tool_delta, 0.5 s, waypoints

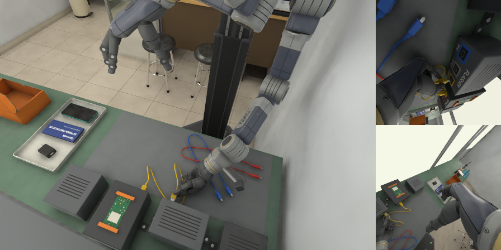R -94 266 366, 4 100 -4, -100 4 -3, 96, tips 15 -12 123, 21 106 124, 4 106 125, -13 107 122, -28 104 102. L -16 665 241, -91 8 -40, -7 -100 -3, 2, tips 16 -35 124, 16 -58 126, 7 -45 63, -11 -43 56, -22 -41 51. Base. Camera 706, 2 78 62, 100 -3 0

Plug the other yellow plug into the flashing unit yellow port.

R500500500 L504501504500500500499t502490497i501511496m500500501r500500500l501500500 B500500500
